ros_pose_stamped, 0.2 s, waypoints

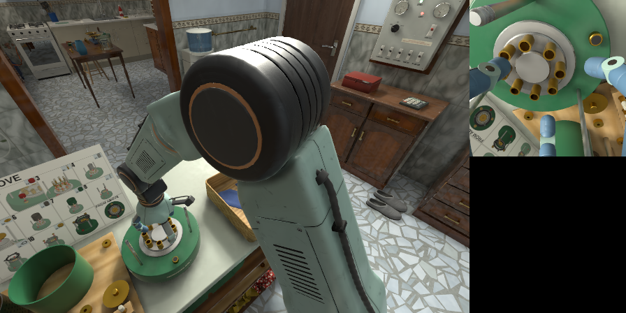R 441 112 988, 11 1 -99, -55 84 -6, 80, tips 0 -48 146, 42 24 146, -41 24 146. Base. Head -39 40. Camera 37 157 1548, 60 -48 -64, -63 -78 0
pose: {position: {x: 0.4407, y: 0.1119, z: 0.9877}, orientation: {x: -0.286, y: 0.957, z: -0.013, w: 0.056}}
gripper: {position: 0.0798}
thumb: {thumb_x: 0.0000, thumb_y: -0.0481, thumb_z: 0.1461}
index: {index_x: 0.0416, index_y: 0.0239, index_z: 0.1465}
middle: {middle_x: -0.0412, middle_y: 0.0240, middle_z: 0.1462}
base: {forward: 0.0000, left: 0.0000, turn_left: 0.000}
head: {pan: -0.675, tilt: 0.700}

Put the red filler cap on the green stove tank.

pose: {position: {x: 0.4408, y: 0.1106, z: 0.9890}, orientation: {x: -0.282, y: 0.958, z: -0.012, w: 0.050}}
gripper: {position: 0.0821}
thumb: {thumb_x: 0.0000, thumb_y: -0.0488, thumb_z: 0.1461}
index: {index_x: 0.0426, index_y: 0.0247, index_z: 0.1465}
middle: {middle_x: -0.0424, middle_y: 0.0247, middle_z: 0.1462}
base: {forward: -0.0001, left: 0.0000, turn_left: 0.000}
